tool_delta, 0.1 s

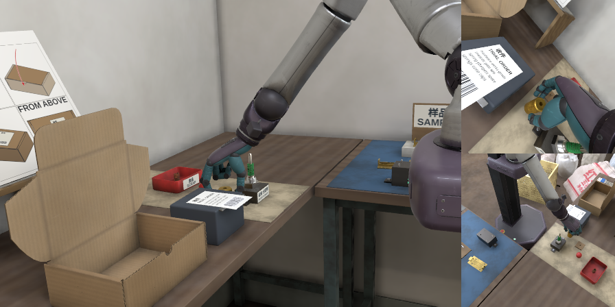R -34 388 1125, 0 100 -1, -99 0 17, 40, tips 15 20 124, 24 75 125, 6 74 125, -10 41 66, -21 39 60. Base. Camera 431, -1 25 97, 100 6 0

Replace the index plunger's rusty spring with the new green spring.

R500500501500500500498t500503500i499498500m500497500r500500500l500500499 B500500500
